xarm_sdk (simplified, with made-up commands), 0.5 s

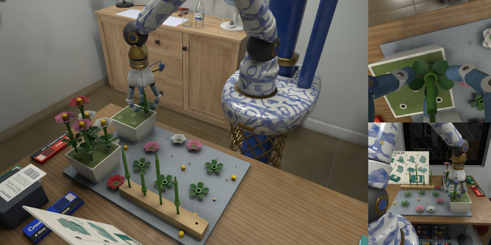R 379 -290 911, 0 0 -100, 68 74 0, 44, tips 0 -28 146, 27 16 146, -26 16 146. Base. Camera 968 263 1426, -67 -44 -60, -54 84 -1
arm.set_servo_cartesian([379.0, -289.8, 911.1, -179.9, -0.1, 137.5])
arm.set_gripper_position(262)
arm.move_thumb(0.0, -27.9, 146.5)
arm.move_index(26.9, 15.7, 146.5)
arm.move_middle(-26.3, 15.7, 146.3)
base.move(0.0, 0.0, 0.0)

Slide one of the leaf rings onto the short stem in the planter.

arm.set_servo_cartesian([378.9, -289.6, 909.2, -180.0, 0.1, 137.5])
arm.set_gripper_position(278)
arm.move_thumb(0.0, -28.9, 146.5)
arm.move_index(28.5, 16.3, 146.7)
arm.move_middle(-28.0, 16.8, 146.4)
